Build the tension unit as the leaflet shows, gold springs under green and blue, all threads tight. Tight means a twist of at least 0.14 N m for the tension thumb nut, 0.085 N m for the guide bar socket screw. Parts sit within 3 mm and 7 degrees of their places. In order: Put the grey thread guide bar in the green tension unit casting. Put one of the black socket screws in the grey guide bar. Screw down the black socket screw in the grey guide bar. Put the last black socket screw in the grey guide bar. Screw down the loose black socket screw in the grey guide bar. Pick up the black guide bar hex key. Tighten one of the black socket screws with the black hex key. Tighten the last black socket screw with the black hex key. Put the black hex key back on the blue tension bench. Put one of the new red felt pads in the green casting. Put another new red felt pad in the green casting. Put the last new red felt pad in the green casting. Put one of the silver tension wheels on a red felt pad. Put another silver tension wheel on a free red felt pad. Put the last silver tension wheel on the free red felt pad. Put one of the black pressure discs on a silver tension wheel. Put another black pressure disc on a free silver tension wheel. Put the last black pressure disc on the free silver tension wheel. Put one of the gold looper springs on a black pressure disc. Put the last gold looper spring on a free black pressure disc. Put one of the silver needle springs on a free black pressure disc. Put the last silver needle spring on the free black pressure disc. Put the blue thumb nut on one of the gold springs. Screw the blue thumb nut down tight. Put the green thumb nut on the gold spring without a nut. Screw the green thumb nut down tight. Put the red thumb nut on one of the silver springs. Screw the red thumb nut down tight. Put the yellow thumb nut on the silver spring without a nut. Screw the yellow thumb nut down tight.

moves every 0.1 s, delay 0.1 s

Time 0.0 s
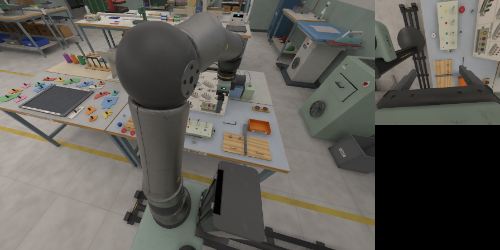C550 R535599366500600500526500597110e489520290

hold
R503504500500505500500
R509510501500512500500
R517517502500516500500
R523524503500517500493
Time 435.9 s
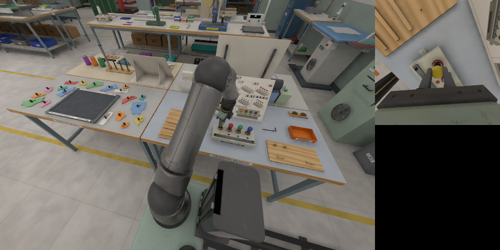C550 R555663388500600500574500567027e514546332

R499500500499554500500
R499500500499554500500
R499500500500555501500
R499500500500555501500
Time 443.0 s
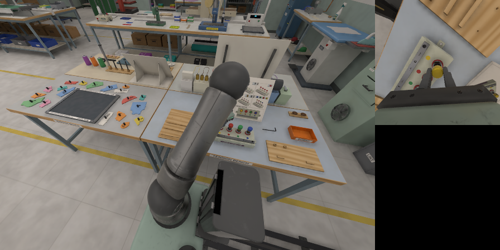C550 R555663388500600500456500590027e525547325

hold
R500500500500500500493
hold
R500500500500514500500
R500500500500537500500
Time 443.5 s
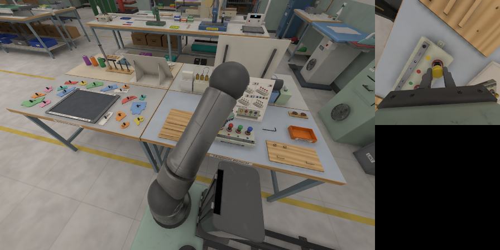C550 R555663388500600500457500590027e525547325

R500500500500551500500
R500501500500554500500
R500501500500554500500
R500501500500555500500
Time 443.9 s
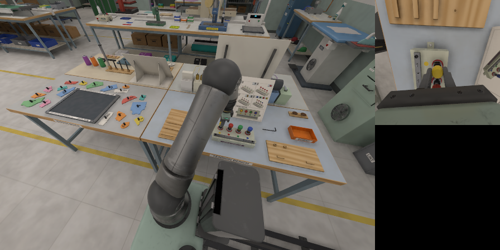C550 R555663388500600500522500597027e519546329

R500501500500555500500
R500501500500554500500
R499501500499554500500
R499501500499554500500
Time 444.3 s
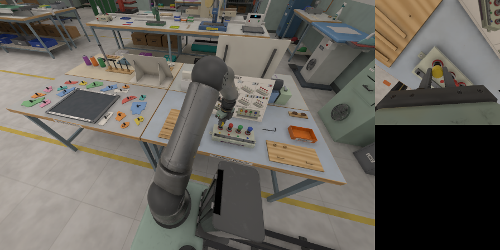C550 R555663388500600500582500557027e512546333

R499501500500555500500
R499501500500555500500
R499501500499554500500
R499501500500554500500
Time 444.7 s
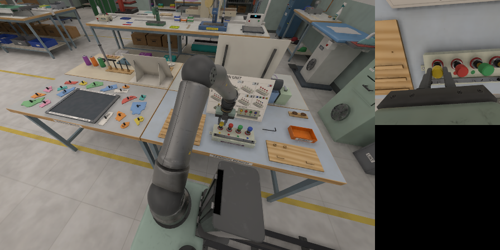C550 R555663388500600500595500468027e505548338

R499501500500554500500
R499501500500554500500
R499501500500555500500
R499501500500555501500
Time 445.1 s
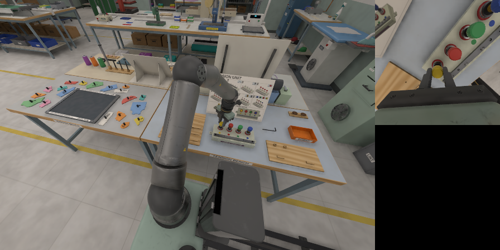C550 R555663388500600500550500413027e498550343

R499501500500554501500
R499501500500554500500
R499501500500554500500
R499501500500555500500
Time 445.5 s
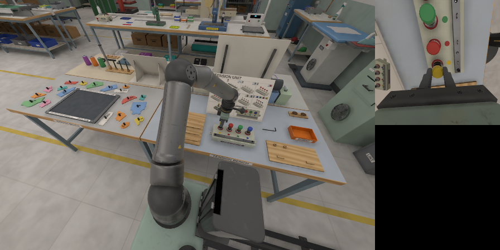C550 R555663388500600500459500409027e491554348

R499501500500555500500
R499501501500555501500
R499501500500555500500
R500501499499555500500
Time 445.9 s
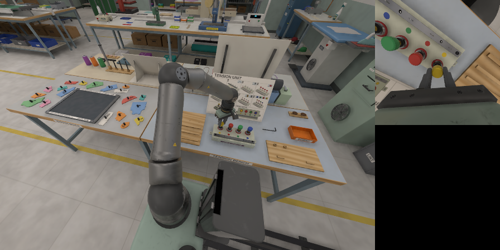C550 R555663388500600500405500468027e485559352

R499501498499555500500
R499501499500556500500
R499501500500541501500
R499501500500519501500
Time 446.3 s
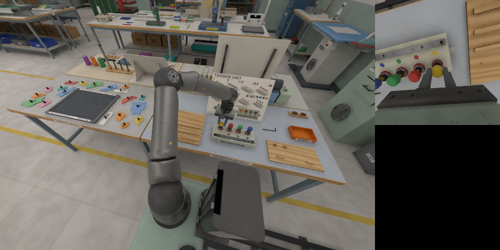C550 R555663388500600500412500548028e480565356

hold
hold
R500500500500500500500
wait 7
R500500500500500500515
R500500500500500500507
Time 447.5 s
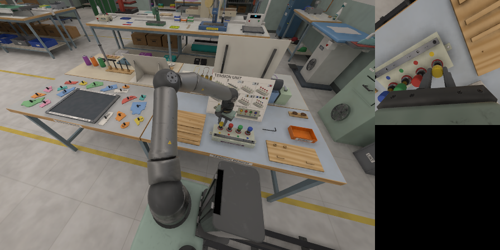C550 R555663388500600500421500562027e479567357

hold
hold
hold
hold
R499490500
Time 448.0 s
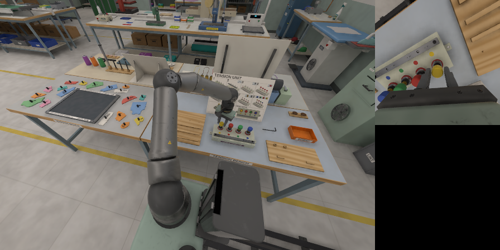C550 R555663388500600500421500562034e479567357

R499479500
R500466499
R500459500
R500457500
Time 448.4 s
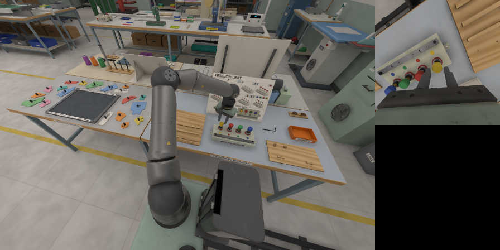C550 R555655388500600500421500562034e478562354

R500462500
R500472500
R500482500
R500492500
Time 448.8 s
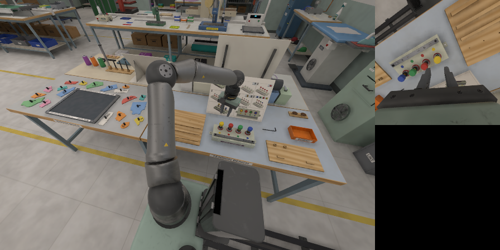C550 R555638388500600500421500562034e476556349

R500497500
hold
hold
hold
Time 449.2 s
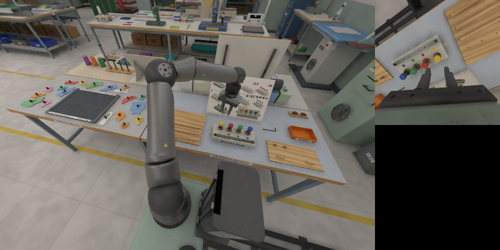C550 R555636388500600500421500562034e476555349

hold
hold
hold
hold
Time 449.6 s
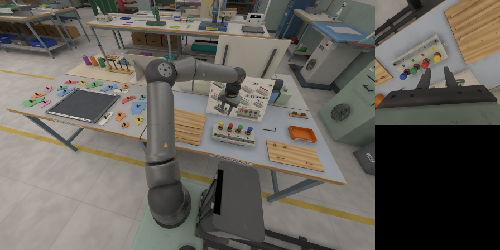C550 R555636388500600500421500562034e476555349

hold
hold
hold
hold
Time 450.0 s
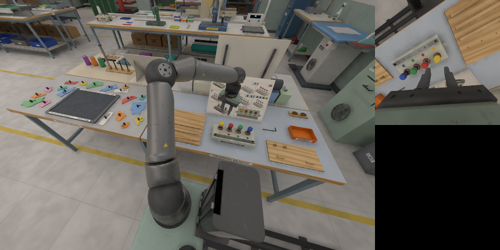C550 R555636388500600500421500562034e476555349

done
